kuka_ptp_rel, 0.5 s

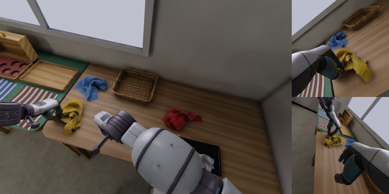R joints 114 39 -97 118 72 -47 16, 604 50 123, 0 -1 -100, 37 93 -1, 50, tips 21 23 153, 30 93 155, 6 93 154. L joints 84 81 -79 133 32 -63 77, 561 352 53, -1 0 -100, -99 -17 1, 0, tips 22 -48 154, 31 -66 156, 6 -64 155. Torso joints 410. Base. Camera 440 -192 777, 54 22 -81, 46 -89 7

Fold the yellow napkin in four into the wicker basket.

R: PTP_REL {A1 0.01, A2 0.03, A3 0.01, A4 0.08, A5 -0.06, A6 -0.01, A7 0.06}
R: GRIP(50.0)
L: PTP_REL {A1 0.19, A2 2.64, A3 0.78, A4 2.02, A5 -0.88, A6 3.12, A7 -2.53}
